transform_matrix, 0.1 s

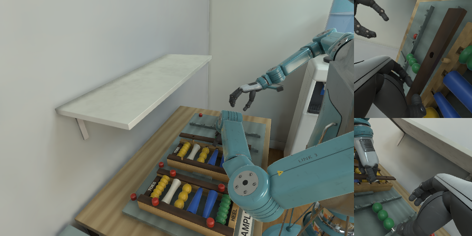R 418 -267 171, 29 32 -90, 83 38 41, 51, tips 15 14 125, 21 80 126, 4 80 126. L 479 -55 89, 44 0 -90, -1 100 0, 10, tips 18 -29 106, 18 -64 108, 6 -45 62. Base. Camera 315 623 618, 39 -77 -50, -91 -42 -6
right matrix: -0.478 0.828 0.293 0.418 0.865 0.385 0.323 -0.267 0.155 0.408 -0.900 0.171; gripper: 0.051; thumb: 0.015 0.014 0.125; index: 0.021 0.080 0.126; middle: 0.004 0.080 0.126
left matrix: -0.900 -0.006 0.436 0.479 -0.006 1.000 0.003 -0.055 -0.436 0.001 -0.900 0.089; gripper: 0.010; thumb: 0.018 -0.029 0.106; index: 0.018 -0.064 0.108; middle: 0.006 -0.045 0.062
base: 0.000 0.000 0.000

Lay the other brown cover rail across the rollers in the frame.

right gripper: 0.050; thumb: 0.016 0.014 0.125
left matrix: -0.898 -0.007 0.439 0.481 -0.006 1.000 0.003 -0.054 -0.439 0.000 -0.898 0.085; gripper: 0.000; thumb: 0.017 -0.035 0.103; index: 0.019 -0.056 0.104; middle: 0.006 -0.044 0.063
